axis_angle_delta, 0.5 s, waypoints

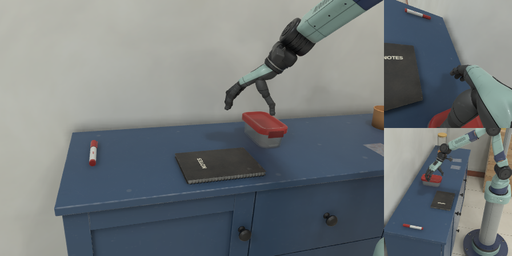R 182 -514 123, -1 6 -100, 75 -67 -5, 96, tips 15 -20 118, 21 113 119, 4 114 120, -13 115 117, -28 112 97. Camera 570 279 406, -25 -90 -37, -97 25 3

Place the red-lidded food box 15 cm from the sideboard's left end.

position: -7.5 -4.8 -0.7; rotation: -0.07 -0.02 1.00 32.2; thumb: 0.0 -0.1 -0.1; index: 0.0 0.0 0.0; middle: 0.1 -0.1 0.1; ring: 0.0 0.0 0.1; little: 0.0 0.0 0.0
